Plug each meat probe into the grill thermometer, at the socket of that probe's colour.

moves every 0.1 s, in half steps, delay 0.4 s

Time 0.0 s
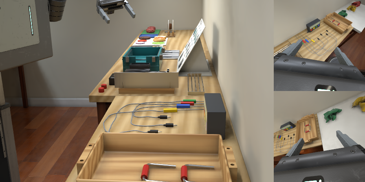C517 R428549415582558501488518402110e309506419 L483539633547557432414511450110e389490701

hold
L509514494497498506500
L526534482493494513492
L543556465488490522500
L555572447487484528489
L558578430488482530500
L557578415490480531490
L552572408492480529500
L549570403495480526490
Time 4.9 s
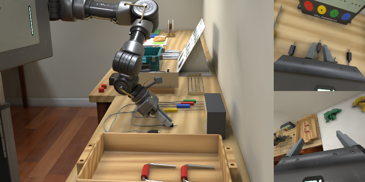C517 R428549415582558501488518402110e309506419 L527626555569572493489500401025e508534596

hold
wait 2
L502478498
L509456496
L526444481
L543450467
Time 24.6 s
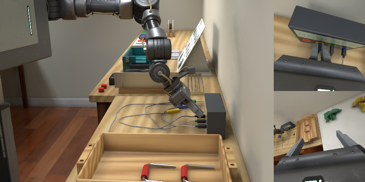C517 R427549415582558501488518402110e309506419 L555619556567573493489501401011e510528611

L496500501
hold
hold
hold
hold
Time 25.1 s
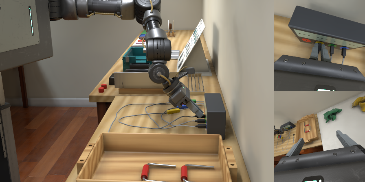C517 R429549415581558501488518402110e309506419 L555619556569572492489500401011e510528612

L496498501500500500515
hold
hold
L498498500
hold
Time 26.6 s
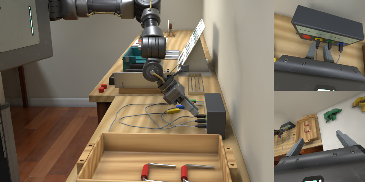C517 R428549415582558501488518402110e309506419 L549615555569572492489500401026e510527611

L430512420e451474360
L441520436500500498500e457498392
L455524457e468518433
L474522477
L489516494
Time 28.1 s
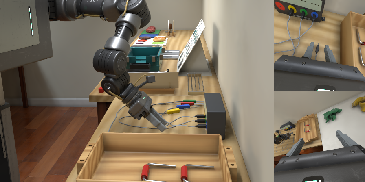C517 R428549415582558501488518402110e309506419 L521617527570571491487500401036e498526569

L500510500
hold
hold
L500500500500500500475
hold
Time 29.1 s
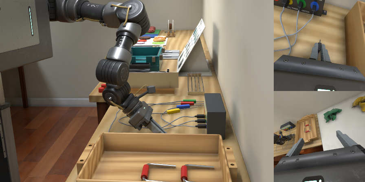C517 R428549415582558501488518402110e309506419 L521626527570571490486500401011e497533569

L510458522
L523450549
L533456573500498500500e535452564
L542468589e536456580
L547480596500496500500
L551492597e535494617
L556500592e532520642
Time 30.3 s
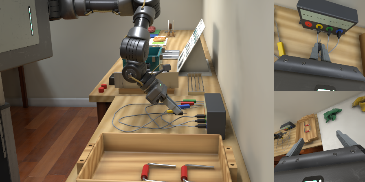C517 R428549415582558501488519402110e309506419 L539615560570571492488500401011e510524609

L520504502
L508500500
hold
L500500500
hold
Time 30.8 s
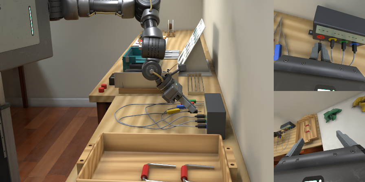C517 R428549415582558501488518402110e309506419 L551618568570571493489500401011e510528623

hold
hold
L504500501
L508500500
L515500499
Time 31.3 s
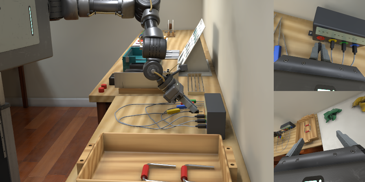C517 R428549415582558501488518402110e309506419 L551618569570571493489500401011e510528623

L519500497
L521500498
L525498497
L533498496
L535498497
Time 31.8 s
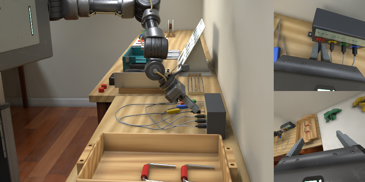C517 R428549415582558501488518402110e309506419 L553618568570571493489500401011e510528623

L533500496
hold
hold
hold
L514500501
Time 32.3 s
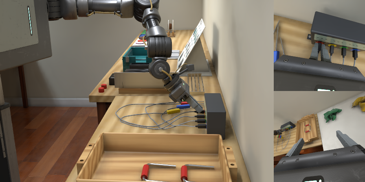C517 R427549415582558501488518402110e309506419 L556618568569572493489501401011e510527623

L502500500
L498500502
L496498499
L496498499
hold
hold
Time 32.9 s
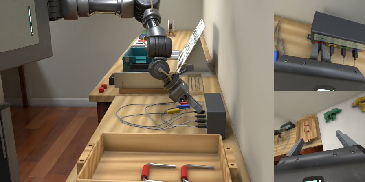C517 R428549415582558501488518402110e309506419 L556619568569572493489501401011e510528623

L496498499500500498515
hold
hold
hold
L496498501
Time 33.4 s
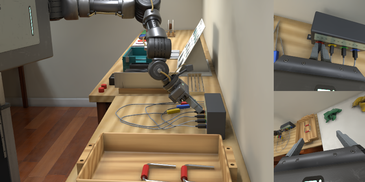C517 R428549415582558501488518402110e309506419 L556619568570571493489501401011e510528623

L485486503
L471470505500500500509
L454454506e500472502
L442442505500500500522e503462494
L438436506e502460488
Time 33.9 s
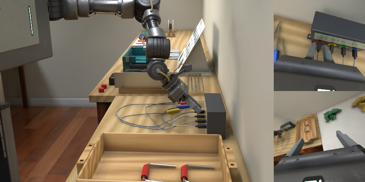C517 R428549415582558501488518402110e309506419 L555618568571570493489501401026e510527624

L438436506500498500521e501456474
L446446506e499448463
L458456504e497444461
L477474504e497462471
Le498482487
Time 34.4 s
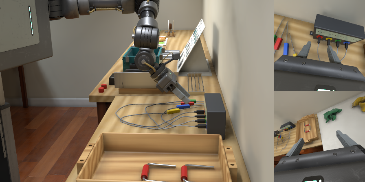C517 R428549415582558501488518402110e309506419 L543606569571570492488500401057e510520624

hold
hold
hold
hold
hold
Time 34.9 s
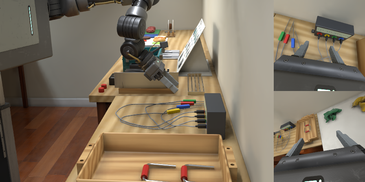C517 R428549415582558501488518402110e309506419 L534597570571570493489500401069e510511617

hold
hold
hold
hold
hold
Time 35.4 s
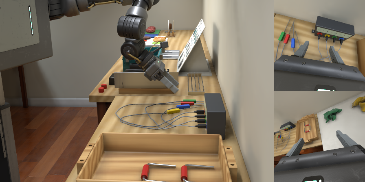C517 R428549415582558501488518402110e309506419 L535597570571570493489500401069e510511617

hold
hold
hold
hold
hold
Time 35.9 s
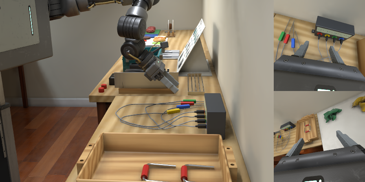C517 R428549415582558501488518402110e309506419 L535597570571570493489500401069e510511617

hold
hold
hold
hold
hold
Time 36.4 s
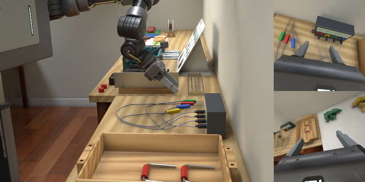C517 R428549415582558501488518402110e309506419 L535597570571570493489500401069e510511617

done
